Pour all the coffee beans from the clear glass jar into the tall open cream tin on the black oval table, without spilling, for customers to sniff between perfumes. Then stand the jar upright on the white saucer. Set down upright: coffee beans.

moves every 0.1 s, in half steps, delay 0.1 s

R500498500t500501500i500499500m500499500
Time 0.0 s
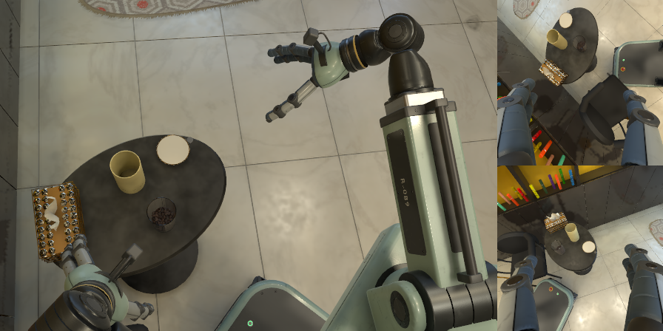C567 R533685368427568498510512599126t500425646i512574647m488574647e582650345 L467682275497594533576523440126t500575645i512426647m488426647e487634242

R494504497500498500500t500510500i500495500m500495500
R487510494500496502500t500505500
R473526489500488504500t500504500i500496500m500496500 L498498500
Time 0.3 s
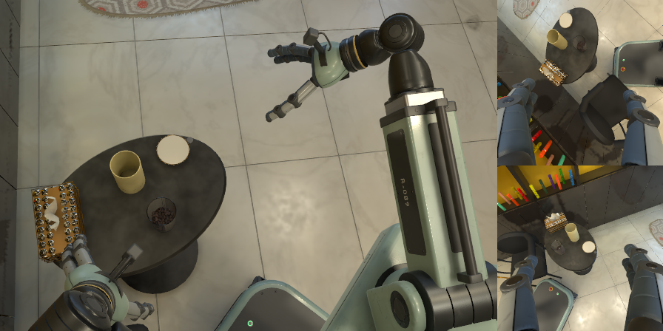C567 R532685368427568498509512599126t500428646i512572647m488572647e582650345 L467682275497594533576523440126t500575645i512426647m488426647e487635242

R457544485499482508500t500502500i500496500m500496500
R444564479498472514500t500503500i500496500m500496500
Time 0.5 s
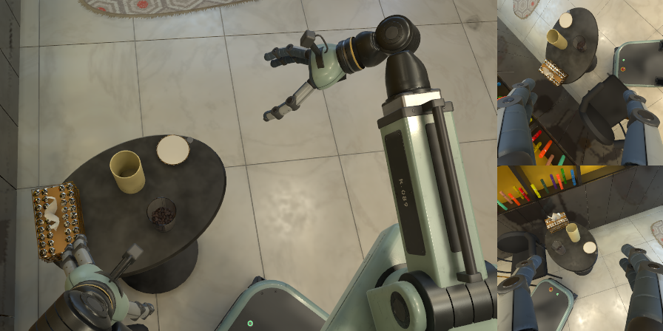C567 R531687367426568497507513599120t500431646i512568647m488568647e581651345 L467682275497594533576523440126t500575645i512426647m488426647e487635242

R435582474498464516500
R433594472498458518500t500502500i500498500m500498500
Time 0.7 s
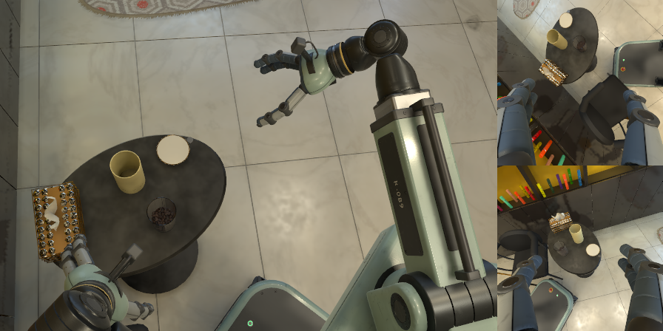C567 R526692366425565491500513599115t500433646i512566647m488566647e578656347 L467682275497594533576523440126t500575645i512426647m488426647e487634242

R433602472498456520500t500514502i500489502m500489502
R435606472498454520500t500505501i500496501m500496501
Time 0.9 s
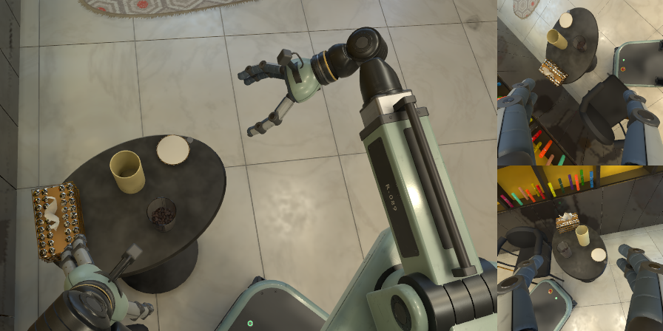C567 R521699363423561482487513598113t500435646i512564647m488564647e574664350 L467682275497594533576523440126t500575645i512426647m488426647e487634242

R437610470498454520500t500515502i500488502m500488502
R437614468498454520500t500493498i500505498m500505498
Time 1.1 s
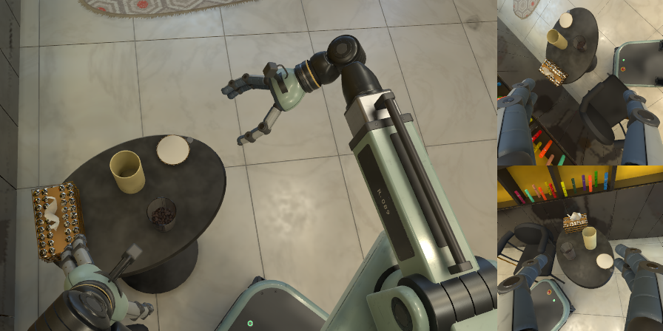C567 R515708360423556471474513596099t500442647i512559648m488559648e570673354 L467682275497594533576523440126t500575645i512426647m488426647e487634242

R439618467498454520500t500492498i500506498m500506498
R440622465496456520500
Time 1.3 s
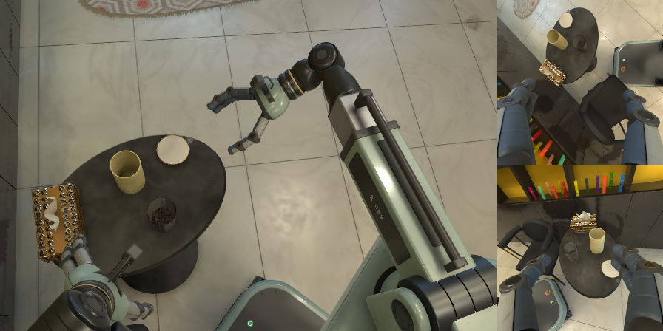C567 R510718358424552460460512591093t500446648i512556649m488556649e565683359 L467682275497594533576523440126t500575645i512426647m488426647e487634242

R442624463498458518500
R442626459498460518500
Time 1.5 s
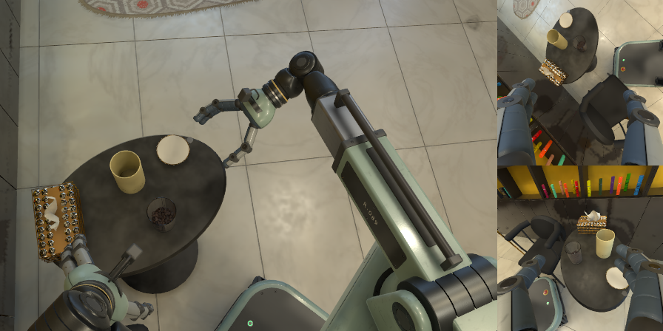C567 R505728355427547450448510585109t500436646i512562647m488562647e559693363 L467682275497594533576523440126t500575645i512426647m488426647e487634242

R445626457498462516500
R447626455498464516500
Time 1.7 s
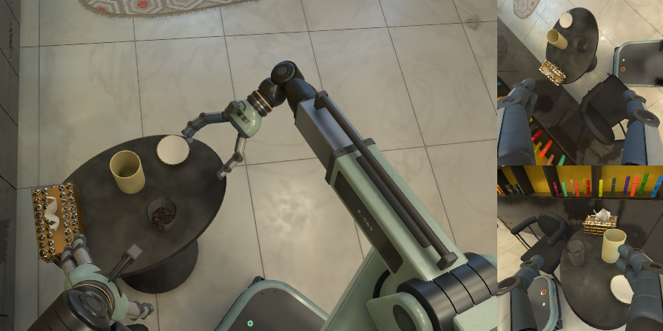C567 R500738351431542441438507578111t500435646i512563647m488563647e552705365 L467682275497594533576523440126t500575645i512426647m488426647e487634242

R449626454498468514500
R453616454499474512500
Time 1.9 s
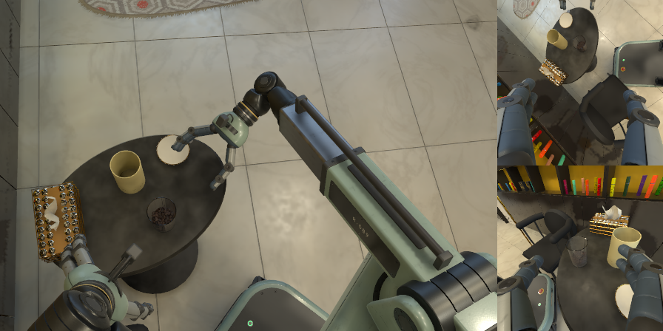C567 R496749347436539433429505570111t500435646i512564647m488564647e545716367 L467682275497594533576523440126t500575645i512426647m488426647e487634242

R461602457499480508500
R472580466499486506500
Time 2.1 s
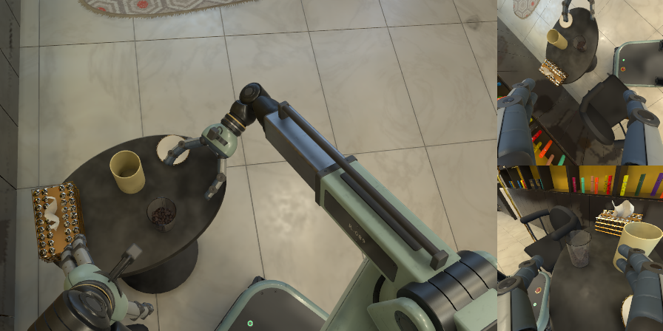C567 R492759343441536428423502564111t500435646i512564647m488564647e539726368 L467682275497594533576523440126t500575645i512426647m488426647e487634242

R481556476502490502500
R490532485
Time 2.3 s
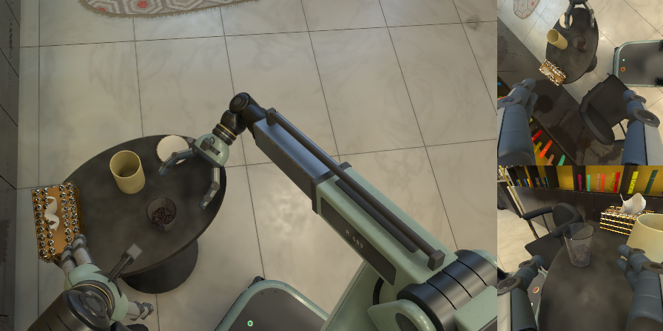C567 R489767340444534425420501560111t500435646i512564647m488564647e535734367 L467682275497594533576523440126t500575645i512426647m488426647e487634242

R495514491
R498504498500500500500
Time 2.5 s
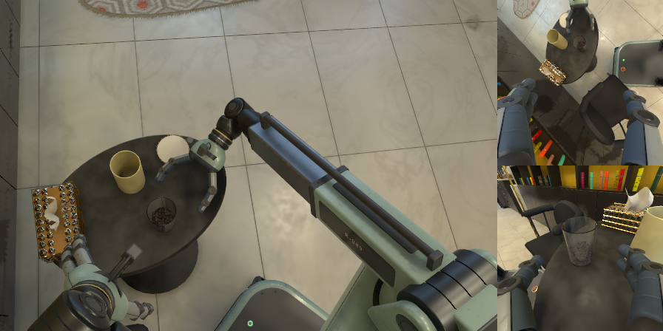C567 R488771338445534424419500558111t500435646i512564647m488564647e533737367 L467682275497594533576523440126t500575645i512426647m488426647e487634242

hold
hold
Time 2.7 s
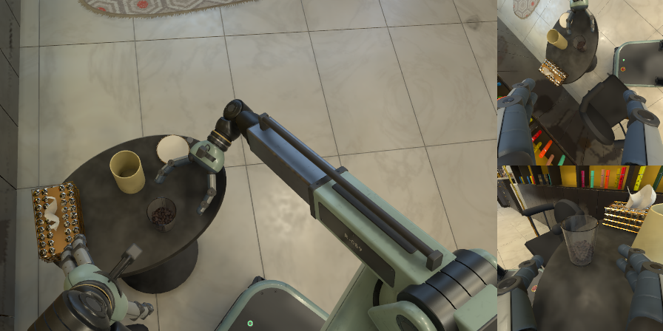C567 R488771338445534424419500558111t500435646i512564647m488564647e533738366 L467682275497594533576523440126t500575645i512426647m488426647e487634242

R500498500
hold
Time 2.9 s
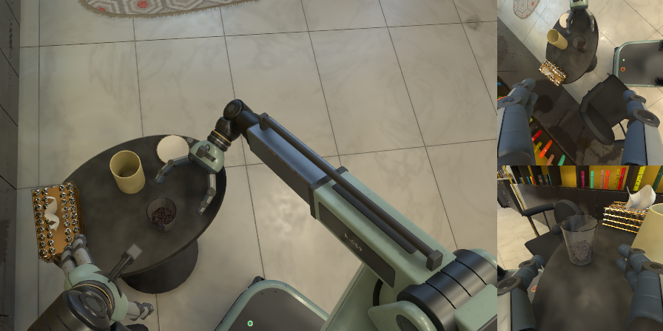C567 R487771338445534424419500558111t500435646i512564647m488564647e533738366 L467682275497594533576523440126t500575645i512426647m488426647e487634242

hold
hold
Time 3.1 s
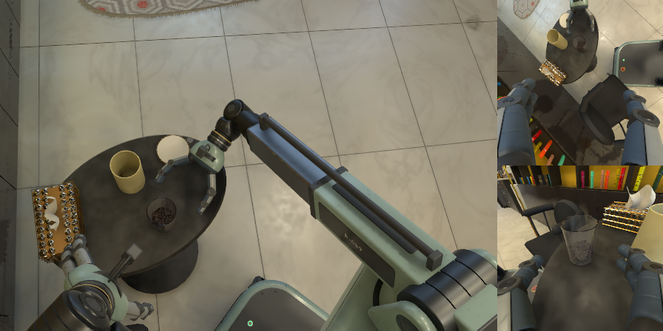C567 R487771338445534424419500558111t500435646i512564647m488564647e533738366 L467682275497594533576523440126t500575645i512426647m488426647e487634242

R500496500
hold
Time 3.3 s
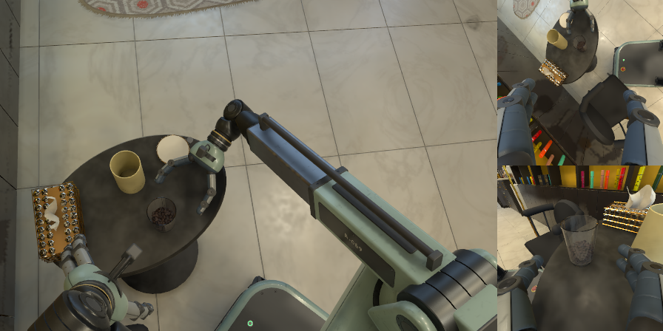C567 R487771338445534424419500558111t500435646i512564647m488564647e533738366 L467682275497594533576523440126t500575645i512426647m488426647e487634242

hold
hold
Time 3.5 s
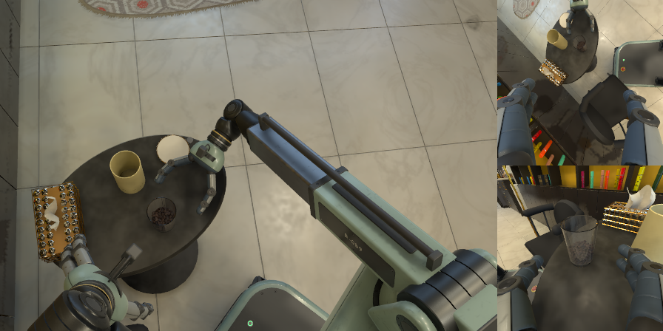C567 R487771338445534424419500558111t500435646i512564647m488564647e533738366 L467682275497594533576523440126t500575645i512426647m488426647e487634242

R498498498t500501500i500499500m500499500
R495502493t500506500i500495500m500495500
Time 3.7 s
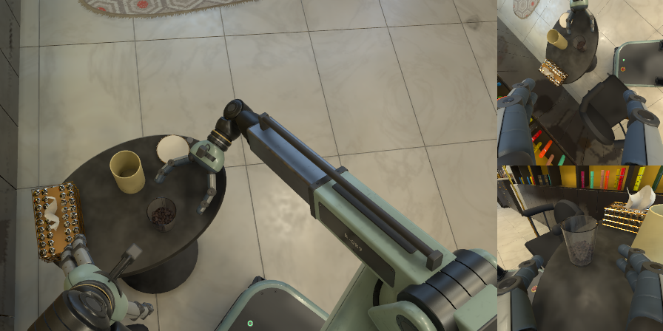C567 R488771338445534424419500558111t500435646i512564647m488564647e533738366 L467682275497594533576523440126t500575645i512426647m488426647e487634242

R491506487
R483512476i500495500m500495500
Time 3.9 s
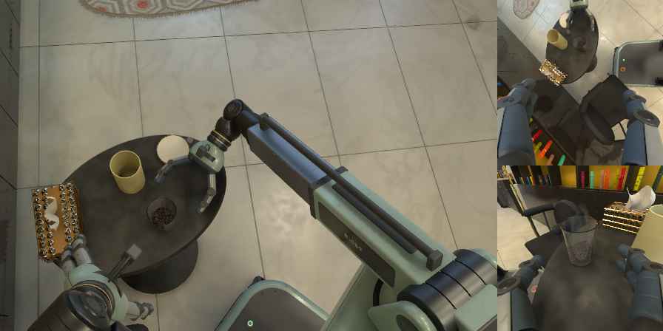C567 R487771338445534424419500558109t500436646i512562647m488562647e533738366 L467682275497594533576523440126t500575645i512426647m488426647e487634242

R476518465500498500500i500495500m500495500
R465524452t500501500i500495500m500495500
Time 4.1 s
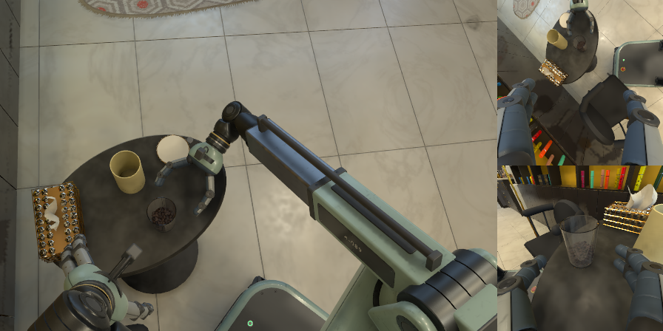C567 R486772336445534424419500558102t500440645i512559646m488559646e532738365 L467682275497594533576523440126t500575645i512426647m488426647e487634242

R460526443t500497500i500495500m500495500
R460524443i500494500m500494500
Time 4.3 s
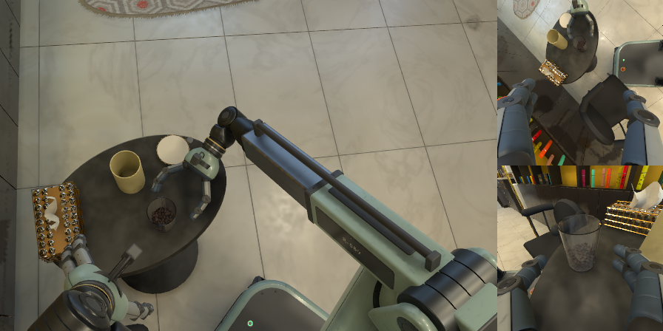C567 R484774333446534423418500558098t500441646i512556646m488556646e529740362 L467682275497594533576523440126t500575645i512426647m488426647e487634242

R464522449i500494500m500494500
R472516460i500494500m500494500
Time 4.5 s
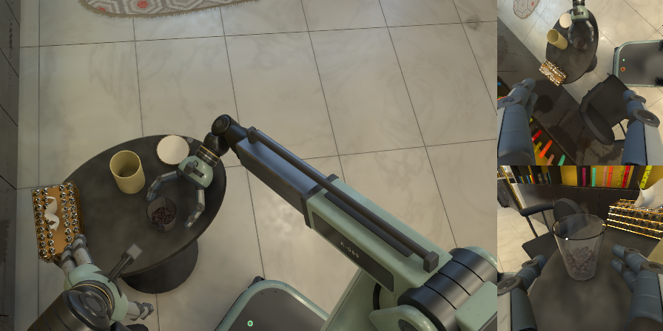C567 R480776328446534423418500558097t500439646i512553646m488553646e526742358 L467682275497594533576523440126t500575645i512426647m488426647e487634242

R481512474i500494500m500494500
R490506485i500494500m500494500
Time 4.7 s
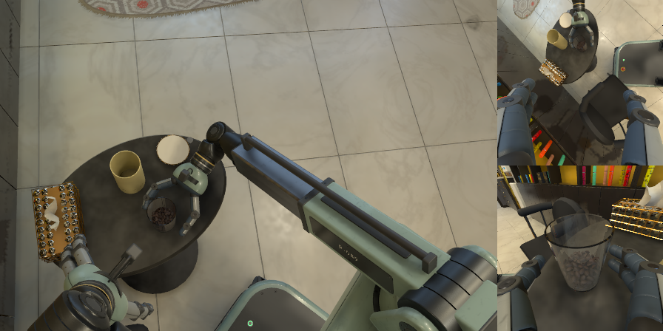C567 R478778324446534423418500558095t500438646i512550646m488550646e524743355 L467682275497594533576523440126t500575645i512426647m488426647e487634242

Ri500495500m500495500
Ri500495500m500495500
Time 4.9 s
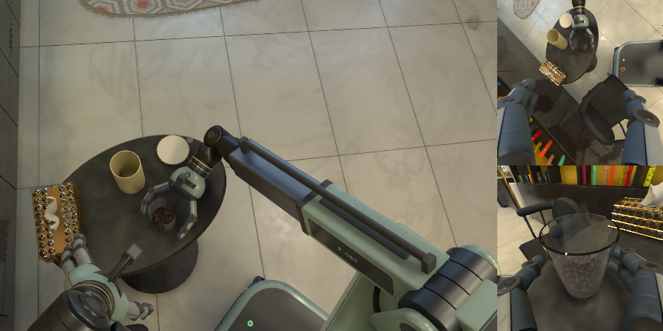C567 R476779322446534423418500558091t500438646i512546646m488546646e523744353 L467682275497594533576523440126t500575645i512426647m488426647e487634242

Ri500495500m500495500
Ri500495500m500495500
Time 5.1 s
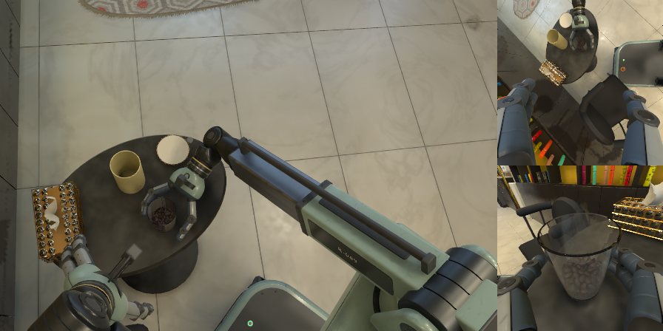C567 R476779322446534423418500558089t500438646i512544646m488544646e523744353 L467682275497594533576523440126t500575645i512426647m488426647e487634242

Ri500495500m500495500
Ri500495500m500495500
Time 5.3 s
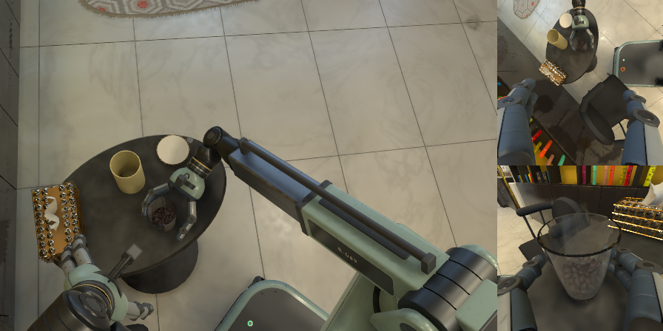C567 R476779322446534423418500558086t500438646i512541646m488541646e523744353 L467682275497594533576523440126t500575645i512426647m488426647e487634242

Ri500495500m500495500
Ri500495500m500495500
